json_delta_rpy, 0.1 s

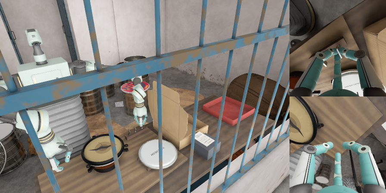R 632 -87 238, -5 10 -99, 13 -99 -11, 29, tips 0 -23 146, 19 11 146, -19 12 146. L 440 442 84, -2 1 -100, 1 100 1, 0, tips 0 12 146, 5 -3 147, -6 -4 146. Base. Camera 1303 -79 822, -74 49 -46, 57 82 -6

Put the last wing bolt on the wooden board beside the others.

{"right": {"position": {"x": 0.1, "y": 1.7, "z": -2.6}, "rotation": {"roll": 0.2, "pitch": -0.3, "yaw": 2.0}, "grip": 0.21}, "left": {"position": {"x": 0.0, "y": 0.0, "z": 0.7}, "grip": 0.14, "thumb": {"thumb_x": 0.0, "thumb_y": 1.3, "thumb_z": 0.8}, "index": {"index_x": 1.2, "index_y": -0.5, "index_z": 2.0}, "middle": {"middle_x": -1.5, "middle_y": -1.0, "middle_z": 1.5}}}
